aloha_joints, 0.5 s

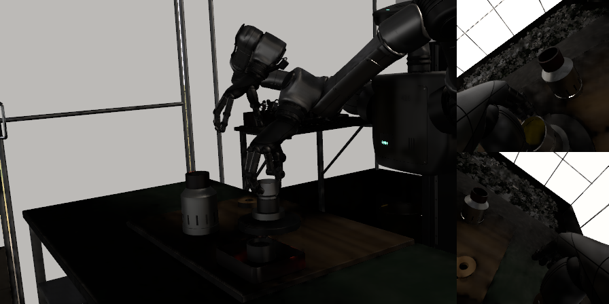R joints 91 62 -55 112 -104 93 -112, 559 -131 206, 0 0 -100, 100 0 0, 104, tips 9 -10 133, 25 112 135, 7 113 135, -11 113 131. L joints 117 60 -117 125 66 -67 115, 634 178 104, 0 0 -100, -93 -36 0, 45, tips 14 -20 134, 26 -80 135, 7 -81 135, -11 -46 60. Torso joints 543. Camera 1082 1142 351, -35 -92 -16, -93 36 -6
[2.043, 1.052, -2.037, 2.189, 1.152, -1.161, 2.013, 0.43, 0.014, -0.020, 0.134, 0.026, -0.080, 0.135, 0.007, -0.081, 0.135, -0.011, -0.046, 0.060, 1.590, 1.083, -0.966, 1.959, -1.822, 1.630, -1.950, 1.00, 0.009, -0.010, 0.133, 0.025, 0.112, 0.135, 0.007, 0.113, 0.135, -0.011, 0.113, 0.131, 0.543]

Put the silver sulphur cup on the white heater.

[2.041, 1.005, -2.026, 2.168, 1.214, -1.245, 2.139, 0.29, 0.014, -0.042, 0.129, 0.025, -0.070, 0.133, 0.007, -0.070, 0.132, -0.011, -0.046, 0.060, 1.589, 1.083, -0.966, 1.959, -1.822, 1.629, -1.950, 1.00, 0.009, -0.010, 0.133, 0.025, 0.112, 0.135, 0.007, 0.113, 0.135, -0.011, 0.113, 0.131, 0.543]
